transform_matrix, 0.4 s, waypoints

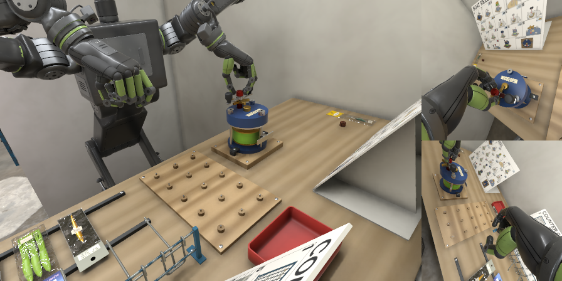R 465 -172 233, -1 0 -100, 77 64 0, 13, tips 18 27 106, 18 67 108, 6 43 74, -10 40 66, -22 39 60. L 457 157 185, 1 1 -100, -64 -77 -1, 19, tips 15 -30 124, 24 -64 125, 6 -64 125, -10 -40 66, -21 -39 59. Base. Camera 920 -343 408, -67 55 -49, 66 75 -7
right matrix: -0.637 0.771 -0.006 0.465 0.771 0.637 0.004 -0.172 0.007 -0.002 -1.000 0.233; gripper: 0.013; thumb: 0.018 0.027 0.106; index: 0.018 0.067 0.108; middle: 0.006 0.043 0.074; ring: -0.010 0.040 0.066; little: -0.022 0.039 0.060
left matrix: 0.766 -0.643 0.007 0.457 -0.643 -0.766 0.006 0.157 0.001 -0.009 -1.000 0.185; gripper: 0.019; thumb: 0.015 -0.030 0.124; index: 0.024 -0.064 0.125; middle: 0.006 -0.064 0.125; ring: -0.010 -0.040 0.066; little: -0.021 -0.039 0.059
base: 0.000 0.000 0.000

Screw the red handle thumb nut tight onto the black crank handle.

right matrix: -0.637 0.771 -0.006 0.465 0.771 0.637 0.005 -0.172 0.008 -0.002 -1.000 0.233; gripper: 0.014; thumb: 0.018 0.026 0.106; index: 0.017 0.068 0.108; middle: 0.006 0.044 0.074; little: -0.021 0.039 0.059
left matrix: 0.597 -0.802 0.006 0.458 -0.802 -0.597 0.007 0.158 -0.002 -0.009 -1.000 0.185; gripper: 0.000; thumb: 0.015 -0.036 0.123; index: 0.024 -0.060 0.125; middle: 0.006 -0.059 0.125; ring: -0.010 -0.040 0.065
